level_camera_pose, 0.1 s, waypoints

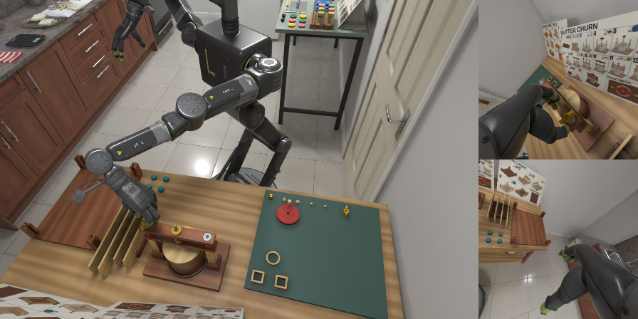R -473 606 1161, 0 100 0, -74 0 -67, 96, tips 15 -12 123, 21 106 124, 4 106 125, -13 107 122, -28 104 102. L -321 778 470, 0 100 0, -88 0 48, 41, tips 15 -19 125, 23 -74 125, 6 -74 126, -10 -40 66, -21 -39 60. Base. Camera 1042, -3 74 67, 100 4 0
R382651540500600500426500433096t500500500i500500500m500500500r500500500l500500500 L420695367500600500412500548041t500500500i500500500m500500500r500500500l500500500 B500500500

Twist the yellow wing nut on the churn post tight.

L419695367500600500415500553040t500499500
